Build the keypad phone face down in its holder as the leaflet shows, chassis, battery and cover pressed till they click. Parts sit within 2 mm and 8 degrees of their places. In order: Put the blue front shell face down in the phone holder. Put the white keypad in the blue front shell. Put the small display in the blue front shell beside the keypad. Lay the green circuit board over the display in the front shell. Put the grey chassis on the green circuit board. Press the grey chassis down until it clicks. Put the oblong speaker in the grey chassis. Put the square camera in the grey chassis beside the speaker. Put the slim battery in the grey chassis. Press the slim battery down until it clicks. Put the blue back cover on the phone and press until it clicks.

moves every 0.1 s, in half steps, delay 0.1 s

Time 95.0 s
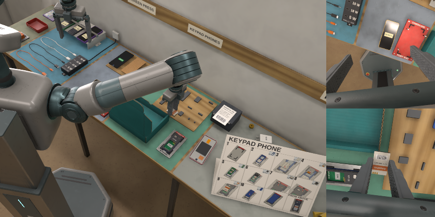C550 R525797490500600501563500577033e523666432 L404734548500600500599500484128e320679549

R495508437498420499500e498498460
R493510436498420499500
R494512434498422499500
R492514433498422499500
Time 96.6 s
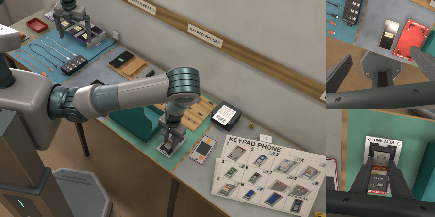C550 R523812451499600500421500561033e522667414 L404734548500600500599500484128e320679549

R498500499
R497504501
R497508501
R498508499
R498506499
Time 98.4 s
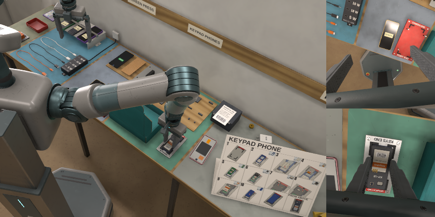C550 R522810451500600500421500561040e522666414 L404734548500600500599500484128e320679549

hold
R498498499501500498467
hold
hold
R498498496500500500500
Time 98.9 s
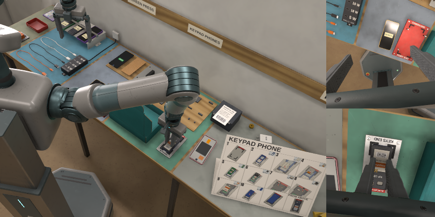C550 R523810451500600500421500561007e522666414 L404734548500600500599501484128e320679549

hold
R498506496
R498514496
R498518496
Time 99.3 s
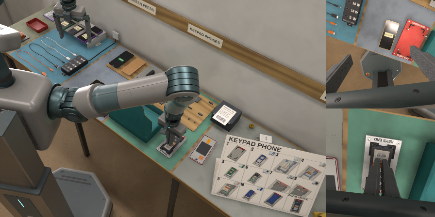C550 R523810451500600500421500561004e522666414 L404734548500600500599500484128e320679549

R499514497
R498508499
R499502502
hold
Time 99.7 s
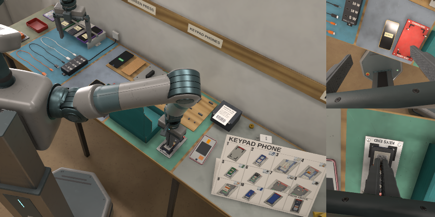C550 R523813451500600500421500561004e523669414 L404734548500600500599500484128e320679549

R499498502
R500486500
R500476500
R498474499
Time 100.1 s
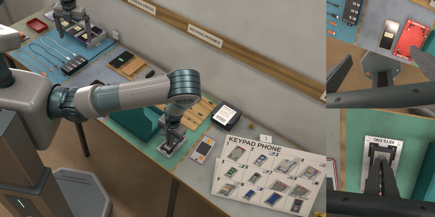C550 R523813451500600500421500561004e523669414 L404734548500600500599500484128e320679549

hold
hold
hold
hold
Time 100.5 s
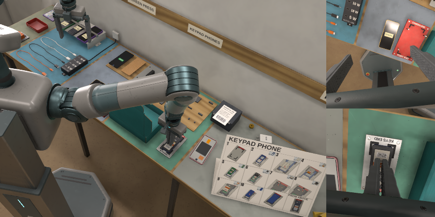C550 R523810451500600500421500561004e522666414 L404734548500600500599500484128e320679549

hold
R497498498500500500536
hold
hold
hold
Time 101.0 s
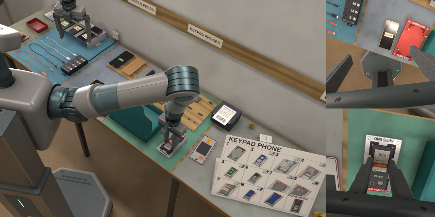C550 R523810451500600500421500561040e522666414 L404734548500600500599500484128e320679549

hold
hold
R498498499500500500466
hold
hold
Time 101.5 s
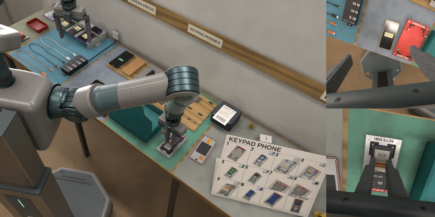C550 R523810451500600500421500561007e522666414 L404734548500600500599500484128e320679549

hold
R497502498
R495510497
R495516497
R497516498
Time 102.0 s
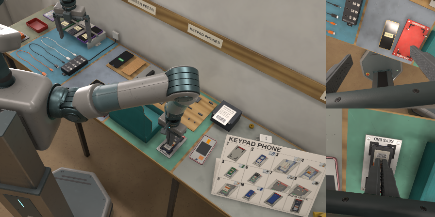C550 R523811451500600500421500561003e522667414 L404734548500600500599500484128e320679549

R499512497
R501506498
hold
R501500498
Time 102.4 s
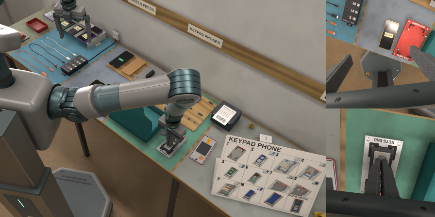C550 R523813451500600500421500561003e523669414 L404734548500600500599500484128e320679549

R501492498
R501480498
R500474500
hold
hold
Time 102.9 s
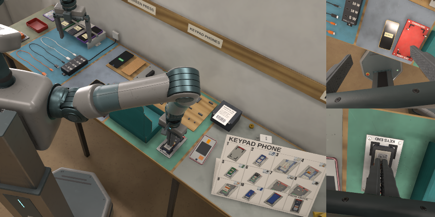C550 R523811451500600500421500561003e522667414 L404735548499600500599501484128e320679549

R497496498
hold
hold
R497498498500500500537
hold
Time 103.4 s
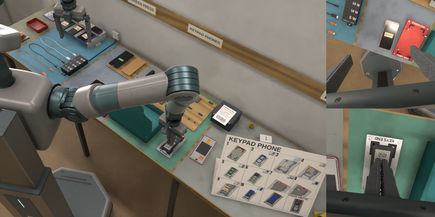C550 R523810451500600500421500561003e522666414 L404734548500600500599500484128e320679549

hold
hold
R498498499
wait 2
R498498499501500498467
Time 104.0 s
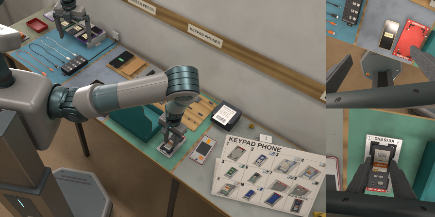C550 R523810451500600500421500561040e522666414 L404734548500600500599500484128e320679549

hold
hold
hold
R497502498
R495510497
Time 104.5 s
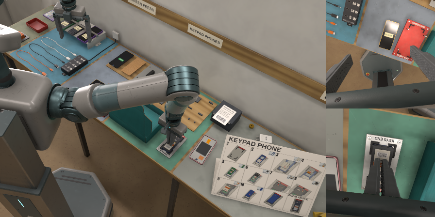C550 R523810451500600500421500561004e522666414 L404734548500600500599500484128e320679549

R495516497
R495516497
R497512498
R501506498
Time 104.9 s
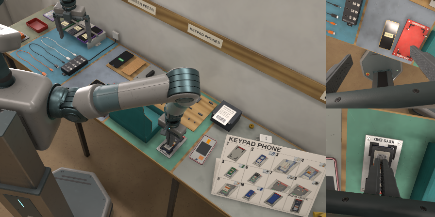C550 R523812451500600500421500561004e523668414 L404734548500600500599500484128e320679549

hold
hold
R500492500
R500480500
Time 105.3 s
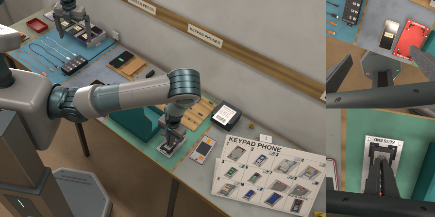C550 R523813451500600500421500561004e523669414 L404734548500600500599500484128e320679549

R498474499
hold
R497490498
hold
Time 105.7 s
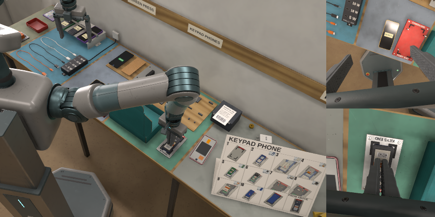C550 R523810451500600500421500561004e522666414 L404734548499600500599501484128e320679549

hold
hold
hold
R497496498500500500536
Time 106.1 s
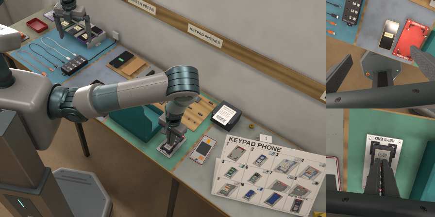C550 R523810451500600500421500561004e522666414 L404734548500600500599500484128e320679549

hold
hold
hold
hold
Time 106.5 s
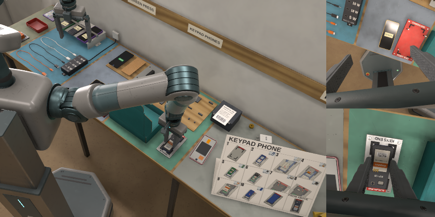C550 R523810451500600500421500561040e522666414 L404734548500600500599500484128e320679549

hold
R498498499500500500467
hold
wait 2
R497504498
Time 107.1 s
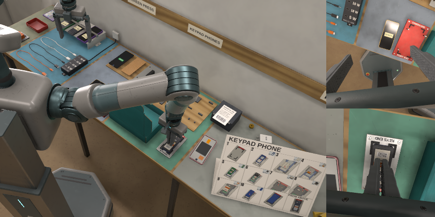C550 R523810451500600500421500561004e522666414 L404734548500600500599500484128e320679549

R495512497
R493516496
R495516497
R497510498
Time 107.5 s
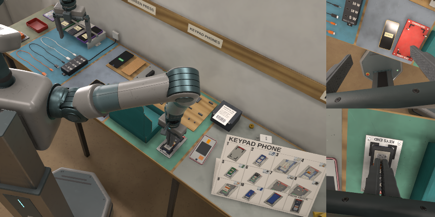C550 R523812451500600500421500561004e523667414 L404734548500600500599500484128e320679549

R500504500
R502500501
hold
R498492499
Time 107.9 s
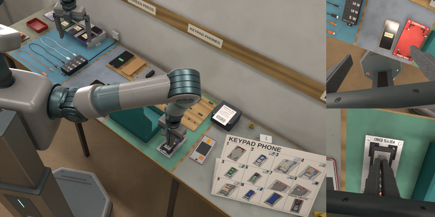C550 R523813451500600500421500561004e523669414 L404734548500600500599500484128e320679549

R499480497
R499474497
hold
R496490500
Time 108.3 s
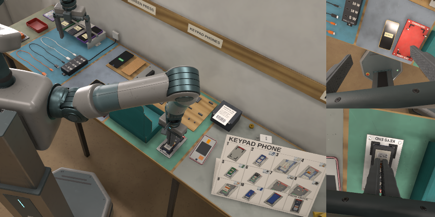C550 R523810451500600500421500561004e522667414 L404734548500600500599501484128e320679549

hold
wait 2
R497498498500500500536
hold
hold
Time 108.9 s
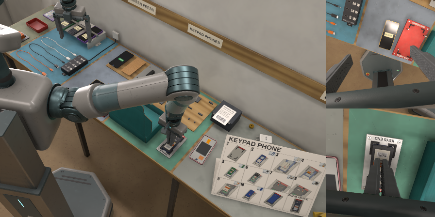C550 R523810451500600500421500561004e522666414 L404734548500600500599500484128e320679549

hold
hold
hold
hold
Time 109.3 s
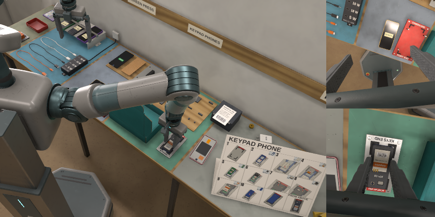C550 R523810451500600500421500561040e522666414 L404734548500600500599500484128e320679549

hold
R498498499500500500466
hold
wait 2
R497504498
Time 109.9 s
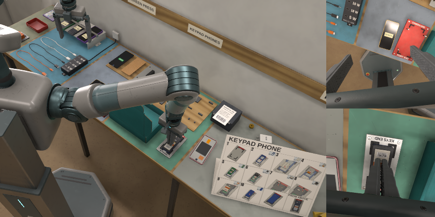C550 R523810451500600500421500561003e522666414 L404734548500600500599500484128e320679549

R495516497
R495528497
R497532498
R498530499
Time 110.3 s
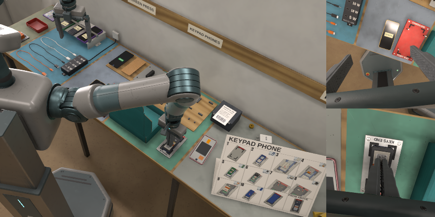C550 R523813451500600500421500561003e523668414 L404734548500600500599500484128e320679549

R498530499
R499534497
hold
R499528497
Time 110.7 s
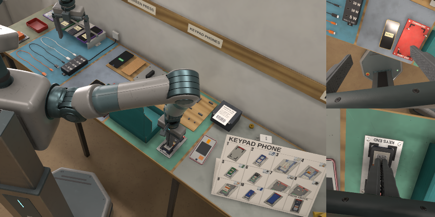C550 R523814451501600500421501561003e524670414 L403734548500600500599500484128e320679549

R499514497
R499498497
R499484497
R498478499
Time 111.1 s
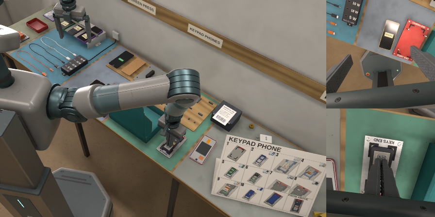C550 R523813451500600500421500561003e524670414 L404735548500600500599500484128e320679549

R497478498
hold
hold
R498498499
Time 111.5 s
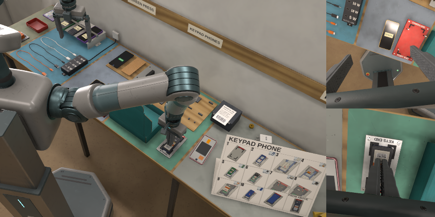C550 R523811451500600500421500561003e522667414 L404734548500600500599500484128e320679549

hold
R498492503500500500540
R498478511501500498540
R499464534501500498540e492482514
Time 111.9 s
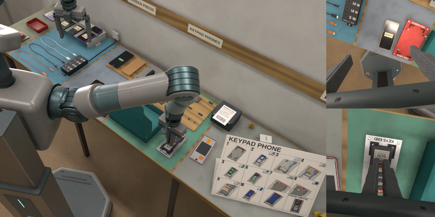C550 R523810452500600500421500561024e522666414 L404734548499600500599501484128e320679549

R499452566501500498518
R501450598
R503454619
R504464629
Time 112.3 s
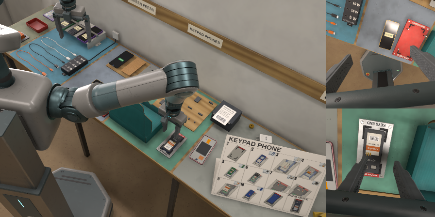C550 R523803464501600500421501561057e521663417 L404734548500600500599500484128e320679549

R506472633e533554547
R508482634502500501500e537564556
R511490636e538574562
R511498629e536580565
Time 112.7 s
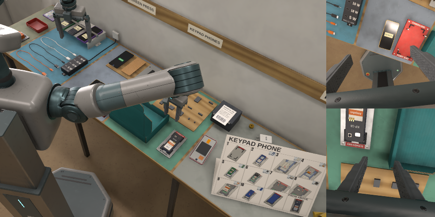C550 R524799487500600499421501561057e526671424 L404734548499600500599501484128e320679549

R512504618e532580565
R512508606e525570565
R514510600
R515514599e497520600
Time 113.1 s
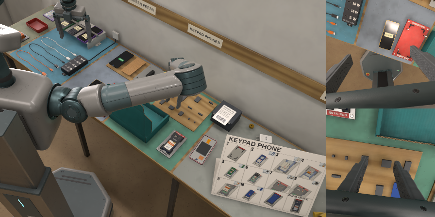C550 R527800507500600499421500561057e531683435 L404734548499600500599501484128e320679549

R514516600e484500616
R514520612
R515524622503500499500
R514526619
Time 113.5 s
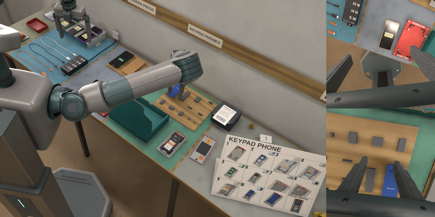C550 R529803525500600499421500561057e529685453 L404734548500600500599501484128e320679549

R511526605
R507524576
R502518548
R501510522
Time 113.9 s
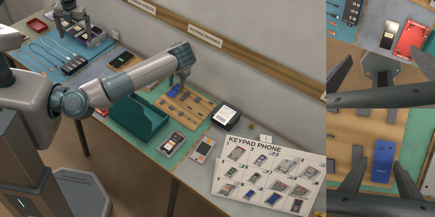C550 R531808542499600499421500561057e524690472 L404735548500600500599501484128e320679549

hold
hold
hold
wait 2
R498510499
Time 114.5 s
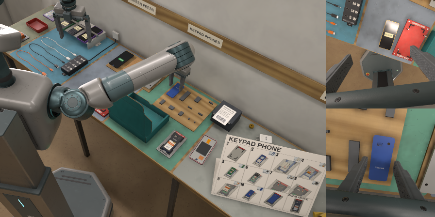C550 R532809544500600500421500561057e523691475 L404734548500600500599500484128e320679549

R498522499
R498530499
R498528499
R497516498
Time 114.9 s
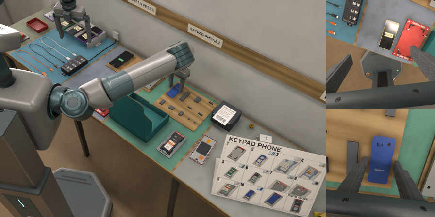C550 R532813544500600500421500561057e523693476 L404734548500600500599500484128e320679549

R497506498
hold
hold
R498498499500500500489
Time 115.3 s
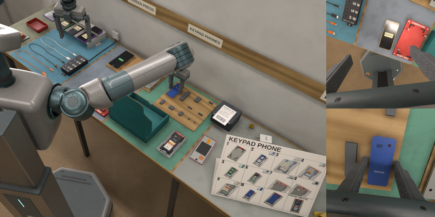C550 R531815544500600500421500561057e523694477 L404734548500600500599500484128e320679549

hold
hold
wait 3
R499486490500510500500
R502474480500526500500
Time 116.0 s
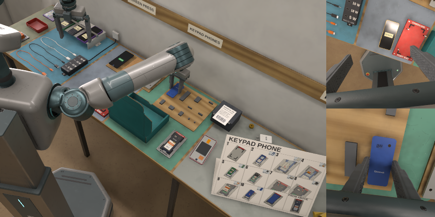C550 R532815545500600500421500561048e523694477 L404734548500600500599500484128e320679549

R508468454500556500500
R515474426500584500500
R521484399500604500500
R524490382500616500500
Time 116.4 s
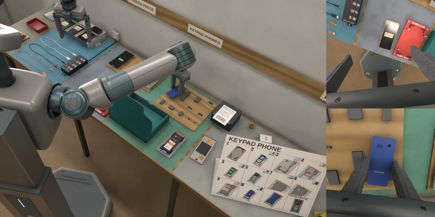C550 R533811538500600500440500580048e525690472 L404734548500600500599500484128e320679549

R524496371500620500500
R520498366497620501500e504456429
R516500368497614501500e497454441
R513498374497608501500e491450456
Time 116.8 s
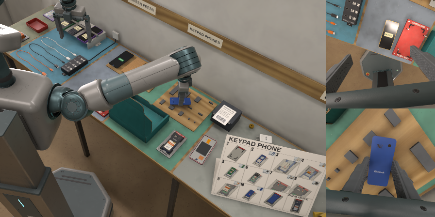C550 R538810518500600501506499600048e527683457 L404734548500600500599500484128e320679549

R507498379498602499500
R504498382498600499500
R499498382498600499500
R497496378499606502500
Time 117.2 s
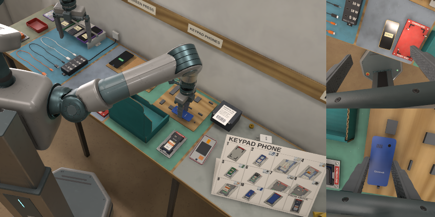C550 R540811497500600501564499577048e525673449 L404734548500600500599500484128e320679549

R489494376499612502500e474454497
R480494375500616500500e474456506
R468494380498618499500
R456494389498618499500
